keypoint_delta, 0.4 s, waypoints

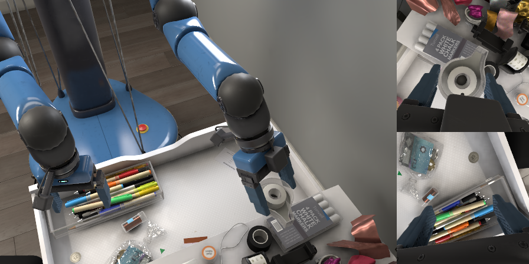R -240 703 396, 8 99 -7, -100 7 -7, 94. L 153 639 378, 36 87 -35, -70 1 -71, 73. Camera 1385, 0 77 64, 100 -1 0

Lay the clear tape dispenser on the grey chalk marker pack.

R500500500 L540502470487499503492500480
